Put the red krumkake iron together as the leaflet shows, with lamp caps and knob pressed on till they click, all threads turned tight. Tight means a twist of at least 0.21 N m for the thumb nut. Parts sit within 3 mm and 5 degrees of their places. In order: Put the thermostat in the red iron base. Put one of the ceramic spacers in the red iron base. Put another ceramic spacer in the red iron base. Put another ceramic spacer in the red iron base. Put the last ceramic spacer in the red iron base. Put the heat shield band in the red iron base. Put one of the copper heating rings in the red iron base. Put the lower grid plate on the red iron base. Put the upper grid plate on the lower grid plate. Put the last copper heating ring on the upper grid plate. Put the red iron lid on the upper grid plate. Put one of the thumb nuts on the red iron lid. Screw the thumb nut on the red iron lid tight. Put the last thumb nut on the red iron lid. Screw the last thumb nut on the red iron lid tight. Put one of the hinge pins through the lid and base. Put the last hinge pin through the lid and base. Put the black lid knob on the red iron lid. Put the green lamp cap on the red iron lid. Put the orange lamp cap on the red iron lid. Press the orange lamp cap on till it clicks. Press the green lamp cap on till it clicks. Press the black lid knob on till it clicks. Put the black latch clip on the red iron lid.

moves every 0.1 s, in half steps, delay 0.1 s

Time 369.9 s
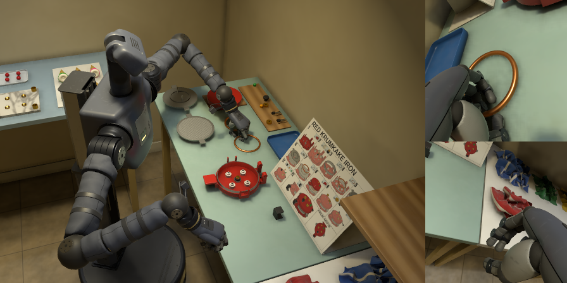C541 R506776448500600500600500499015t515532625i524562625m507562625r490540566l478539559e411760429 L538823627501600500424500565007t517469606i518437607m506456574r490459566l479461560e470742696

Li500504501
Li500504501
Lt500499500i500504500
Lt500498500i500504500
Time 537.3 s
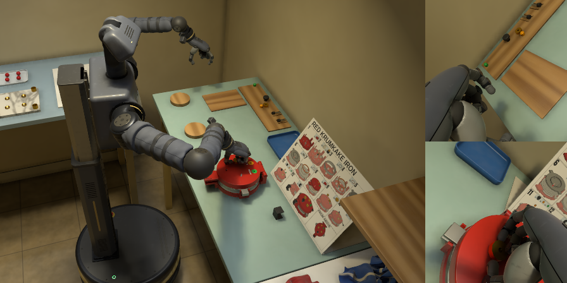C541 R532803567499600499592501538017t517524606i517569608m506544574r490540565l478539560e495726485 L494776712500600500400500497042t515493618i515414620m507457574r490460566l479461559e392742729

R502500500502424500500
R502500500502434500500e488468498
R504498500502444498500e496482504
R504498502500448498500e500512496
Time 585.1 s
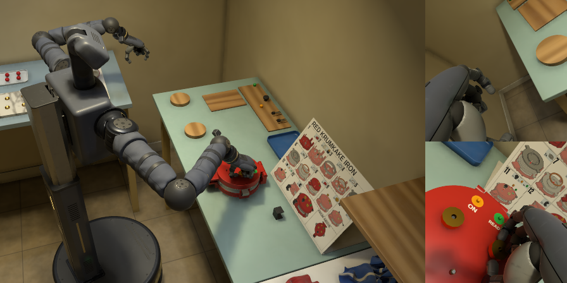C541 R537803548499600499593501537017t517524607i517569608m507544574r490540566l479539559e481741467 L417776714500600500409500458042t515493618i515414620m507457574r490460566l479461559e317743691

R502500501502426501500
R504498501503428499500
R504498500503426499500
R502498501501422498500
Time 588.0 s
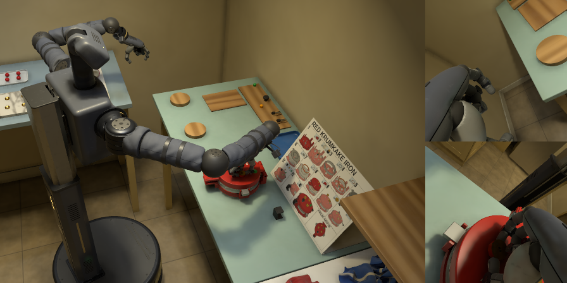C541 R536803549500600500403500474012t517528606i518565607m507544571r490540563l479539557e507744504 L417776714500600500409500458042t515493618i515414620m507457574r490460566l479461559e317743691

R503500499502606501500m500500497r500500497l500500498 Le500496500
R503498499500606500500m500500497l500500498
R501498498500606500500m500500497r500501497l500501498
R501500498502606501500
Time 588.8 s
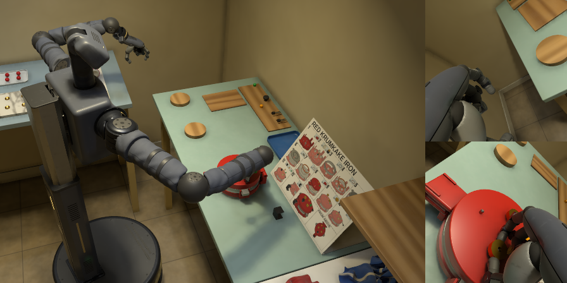C541 R537803548500600499483501599012t518528606i517565608m507544563r490541557l478541552e486742472 L417776714500600500409500458042t515493618i515414620m507457574r490460566l479461559e317742691

R501498498501588498500r500502499l500501499
R498500499501582498500e463500469
R498500499500578500500 Le499500502
R498498499502574501500
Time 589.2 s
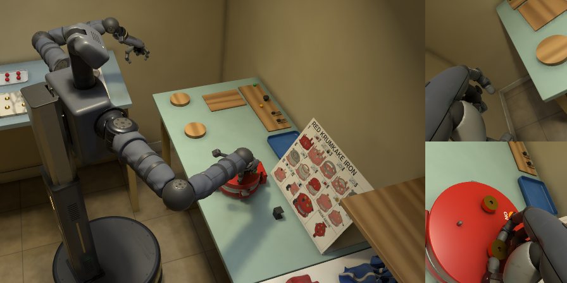C541 R537803548500600499539500592012t518528606i517565608m507545563r490543556l478542551e479741466 L417776714500600500409500458042t515493618i515414620m507457574r490460566l479461559e317743691

R498500499500574500500
R498500499500576500500
R500500500500578500500
R500500500500586500500
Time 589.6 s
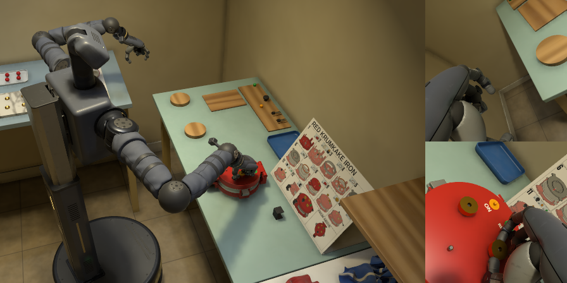C541 R537803548500600500585500553012t517528606i517565608m507545563r490543556l478542551e479741465 L417776714500600500409500458042t515493618i515414620m507457574r490460566l479461559e317742691

R498500499500596500500
R498500499500604500500
R498500499497606501500e571512572 Le500502500
R498500499497608501500
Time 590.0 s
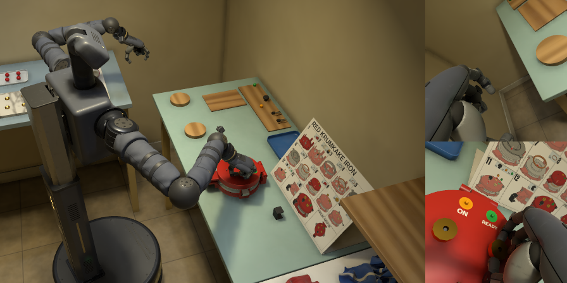C541 R537803548500600502599500485012t517528606i517565608m507545563r490543556l478542551e490744476 L417776714500600500409500458042t515493618i515414620m507457574r490460566l479461559e317743691

R500498500497608501500
R499500502497608501500e558508584
R497500501497604503500t500506498i501493497 Le499498502
R498498499497572503500t500502499i500497499e527508551
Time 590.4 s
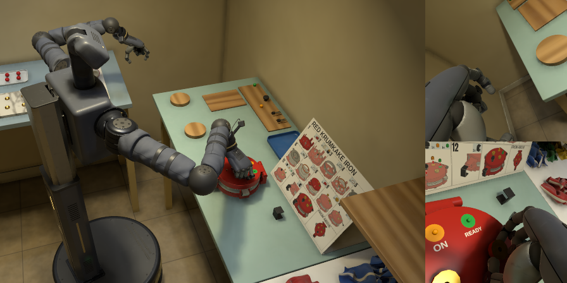C541 R536803548501600501567500425012t517528606i517565608m507545563r490543556l478542551e500745489 L417776714500600500409500458042t515493618i515414620m507457574r490460566l479461559e317743691

Rt500499500i500501500
R498498499499508502500t500498500i500502500
Rt500496501i500503500
Rt500497500
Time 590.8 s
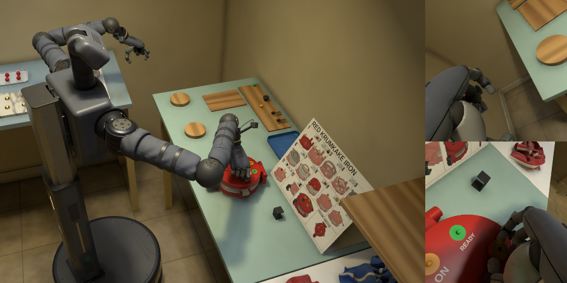C541 R536803548500600500539500408014t517527607i517567608m507545563r490543556l478542551e503746495 L417776714500600500409500458042t515493618i515414620m507457574r490460566l479461559e317743691

hold
Rm500499504r500498504l500499503
R500500500500496500500m500498507
R501500498500464500500m500498508r500498507l501498506
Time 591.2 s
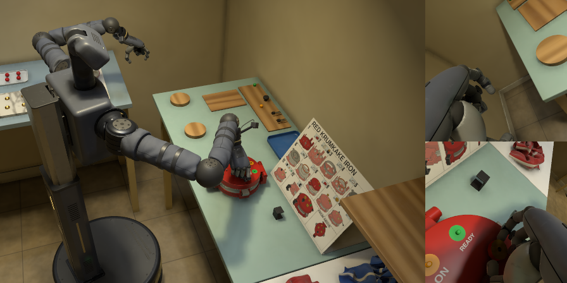C541 R536803548500600500539500408018t517524607i517569608m507544565r490542557l478541552e503746495 L417776714500600500409500458042t515493618i515414620m507457574r490460566l479461559e317743691

R501500498500424500500m499500506r500500504l501499503
R501500498500400500500m499501504r500500504
R501498498500394500500r500500502l500500502
R501500498501394498500m500500502r500500502
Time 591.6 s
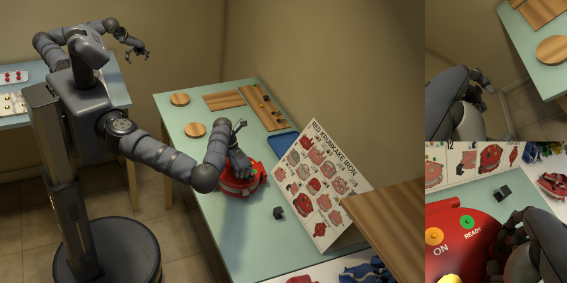C541 R536803548499600500582500443017t517524607i517569608m506544573r490541563l479540556e495745482 L417776714500600500409500458042t515493618i515414620m507457574r490460566l479461559e317743691

R503500499501394498500r500500502
R502498501502396501500l500500502
R502498501502398501500r500499501
R502500501503406499500r500499501
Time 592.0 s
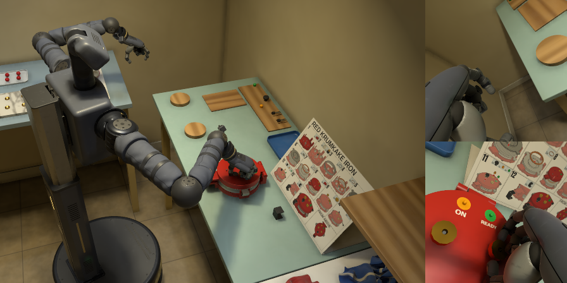C541 R537803548499600499600501508017t517524607i517569608m506543574r490541565l478540558e485743470 L417776714500600500409500458042t515493618i515414620m507457574r490460566l479461559e317743691

R503500499503416499500
R503500499502422501500
R504498501502426501500
R504498501501428498500
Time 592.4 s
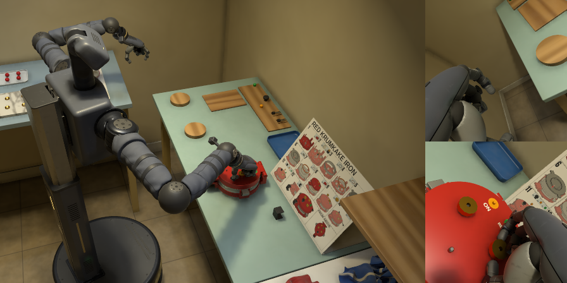C541 R537803548499600499570501572017t517524607i517569608m506543574r490540566l478540559e478741464 L417776714500600500409500458042t515493618i515414620m507457574r490460566l479461559e317743691

R502500501501426498500
R501500503500422500500
R499500504502420501500
R499500504500414500500e544506536
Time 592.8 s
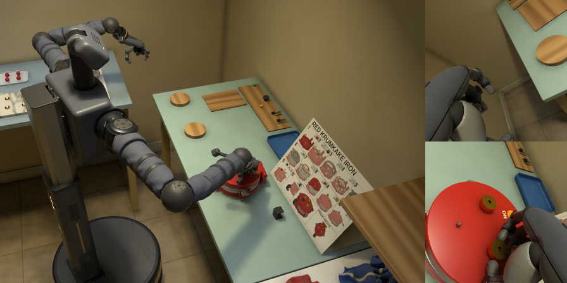C541 R537803548500600500522500598017t517524607i517569608m506543574r490540566l478540559e482742468 L417776714500600500409500458042t515493618i515414620m507457574r490460566l479461559e317743691

R499500502500404500500
R499500502500396500500e563506565
R499502502500392500500
R499498502500392500500
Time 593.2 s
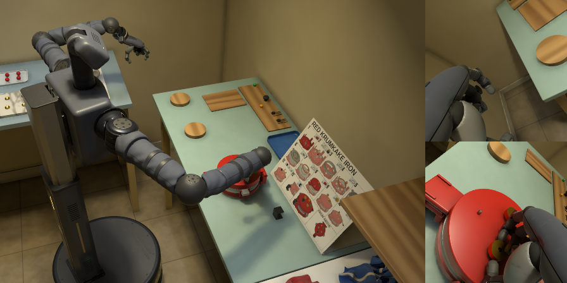C541 R537803548500600500452500588017t517524607i517569608m506543574r490540566l478540559e495744481 L417776714500600500409500458042t515493618i515414620m507457574r490460566l479461559e317743691

R497500501498394499500e553500580
R497500501498394499500 Le499498502
R497498501498394499500
R498500499498394499500
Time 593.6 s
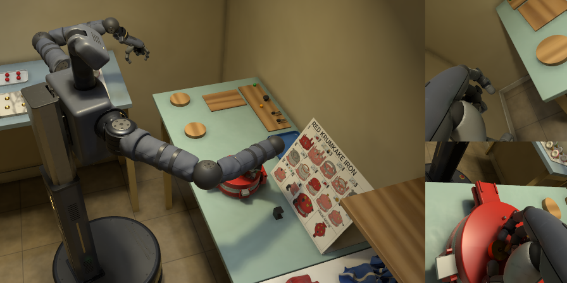C541 R537803549500600501407500538017t517524607i517569608m506543574r490540566l478540559e502744494 L417776714500600500409500458042t515493618i515414620m507457574r490460566l479461559e317743691

R499502497498394499500
R499502497498412499500
R500500500499454497500
R500500500499486497500
